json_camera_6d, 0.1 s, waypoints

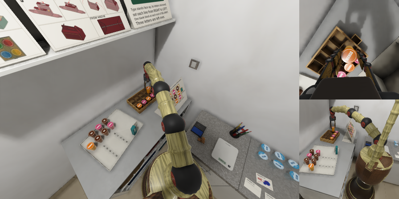R -14 -135 1146, 1 66 75, 100 -2 0, 52. Base. Camera 1752, 0 -65 -76
{"arm": {"position": [-0.014, -0.135, 1.146], "rotation": [-0.018, -0.754, 0.657, 1.000, -0.023, 0.002], "gripper": 0.052}, "base": [0.000, 0.000, 0.000]}

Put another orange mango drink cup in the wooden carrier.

{"arm": {"position": [-0.014, -0.123, 1.161], "rotation": [-0.019, -0.754, 0.656, 1.000, -0.022, 0.003], "gripper": 0.043}, "base": [0.000, 0.000, 0.000]}
